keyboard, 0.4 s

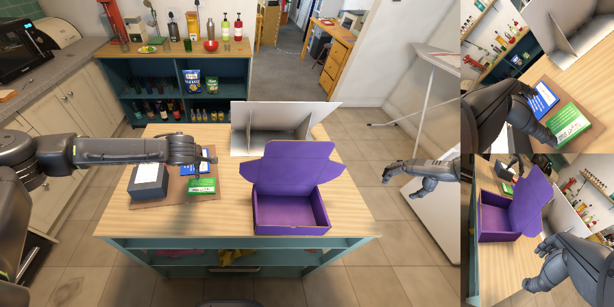R 456 421 267, 0 100 0, -64 0 76, 51, tips 12 8 104, 17 71 106, 3 71 106, -11 71 102, -23 73 92. L -110 486 395, 0 100 0, 3 0 -100, 79, tips 13 7 104, 18 -85 106, 3 -85 105, -11 -86 102, -23 -85 87. Base. Head 0 47. Camera 1493, 0 73 68, 100 0 0

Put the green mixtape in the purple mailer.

R> f38 L> f37 x1
